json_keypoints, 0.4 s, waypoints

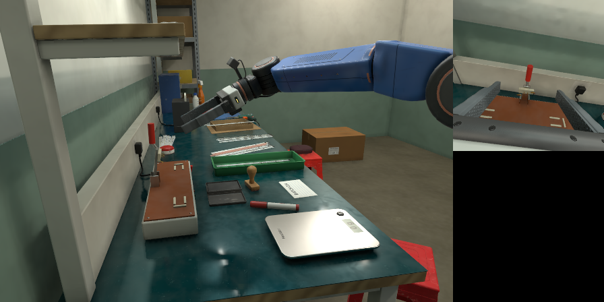R 1141 -154 237, 63 64 -44, 72 -70 1, 127. Camera 550 435 408, 58 -76 -30, -80 -60 -3
{"arm": {"points": [1065.2, -230.4, 289.9, 1088.2, -102.4, 236.3, 1193.2, -205.0, 237.4]}}

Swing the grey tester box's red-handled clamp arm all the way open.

{"arm": {"points": [1048.2, -249.2, 291.7, 1070.6, -121.3, 237.7, 1175.9, -223.7, 238.5]}}
